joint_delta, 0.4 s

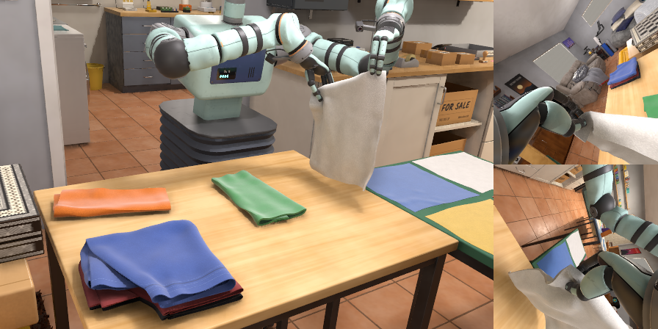R joints 94 43 -57 111 96 -76 14, 480 47 1030, 43 0 -90, -1 100 0, 1, tips 14 35 103, 18 48 105, 4 49 105. L joints 84 36 -21 81 95 -89 24, 641 54 1129, 23 -27 -94, -61 71 -35, 1, tips 14 -34 103, 18 -47 105, 4 -47 105. Torso joints 191. Base. Camera 1405 -752 1311, -79 49 -37, 51 86 6

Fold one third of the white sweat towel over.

R535537516506612476521499t501514494i499490496m500496498 L521473509443576478403499t500488496i499510496m500504498 B500500500
